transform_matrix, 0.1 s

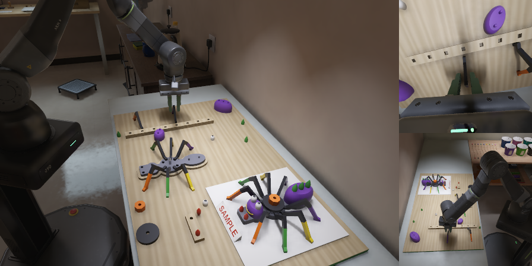R 446 345 870, -2 5 -100, -92 -39 0, 21. Base. Camera 708 -548 1399, -14 81 -57, 98 19 2
matrix: 0.390 -0.921 -0.024 0.446 -0.919 -0.390 0.046 0.345 -0.052 0.004 -0.999 0.870; gripper: 0.021
base: 0.000 0.000 0.000

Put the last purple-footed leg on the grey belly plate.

matrix: 0.390 -0.920 -0.022 0.447 -0.919 -0.391 0.047 0.345 -0.052 0.002 -0.999 0.860
